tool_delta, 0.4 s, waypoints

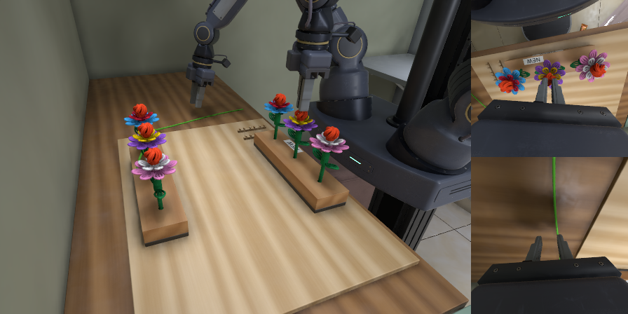R -129 374 960, -19 97 -12, 54 0 -84, 30. L 155 240 617, 0 100 0, 11 0 -99, 8. Base. Camera 432, 1 53 85, 100 -2 0

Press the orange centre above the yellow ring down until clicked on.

R500500500 L494520486500500498522 B500500500
